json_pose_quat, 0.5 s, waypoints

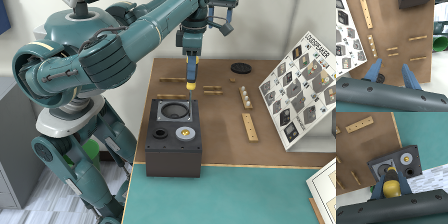R 395 -29 285, 0 1 -100, 25 -97 -1, 29. L 386 313 310, 1 -1 -100, -100 6 -1, 52. Base. Camera 610 -732 656, -31 76 -57, 93 38 0
{"right": {"position": [0.395, -0.029, 0.285], "rotation": [0.004, -0.992, -0.123, 0.001], "gripper": 0.029}, "left": {"position": [0.386, 0.313, 0.310], "rotation": [0.001, -0.685, 0.729, -0.007], "gripper": 0.052}, "base": [0.000, 0.000, 0.000]}

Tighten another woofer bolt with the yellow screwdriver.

{"right": {"position": [0.394, -0.029, 0.277], "gripper": 0.000}}
